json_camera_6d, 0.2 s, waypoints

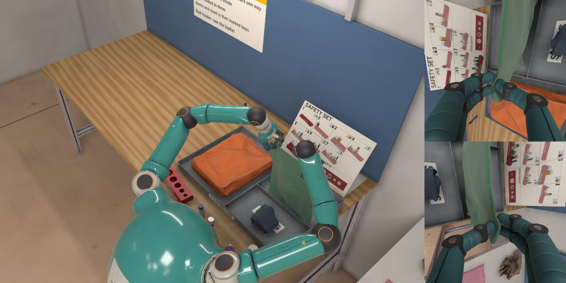R 397 119 1579, 32 38 87, 69 -72 6, 1, tips 0 -7 142, 12 11 146, -12 11 146. L 272 13 1695, 44 47 77, -65 75 -8, 0, tips 0 7 143, 12 -8 146, -12 -8 146. Base. Camera 1488, -1 -74 -68
{"right": {"position": [0.397, 0.119, 1.579], "rotation": [-0.652, -0.577, 0.491, 0.687, -0.724, 0.061], "gripper": 0.001, "thumb": [0.000, -0.007, 0.142], "index": [0.012, 0.011, 0.146], "middle": [-0.012, 0.011, 0.146]}, "left": {"position": [0.272, 0.013, 1.695], "rotation": [0.617, 0.464, -0.635, -0.653, 0.753, -0.084], "gripper": 0.000, "thumb": [0.000, 0.007, 0.143], "index": [0.012, -0.008, 0.146], "middle": [-0.012, -0.008, 0.146]}, "base": [0.000, 0.000, 0.000]}

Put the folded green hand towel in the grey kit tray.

{"right": {"position": [0.399, 0.126, 1.589], "rotation": [-0.660, -0.575, 0.484, 0.685, -0.725, 0.071], "gripper": 0.000, "thumb": [0.000, 0.007, 0.134], "index": [0.012, -0.004, 0.139], "middle": [-0.012, -0.005, 0.139]}, "left": {"position": [0.274, 0.020, 1.704], "rotation": [0.628, 0.462, -0.627, -0.650, 0.754, -0.096], "gripper": 0.000, "thumb": [0.000, -0.009, 0.134], "index": [0.012, 0.007, 0.138], "middle": [-0.012, 0.007, 0.139]}, "base": [0.000, 0.000, 0.000]}
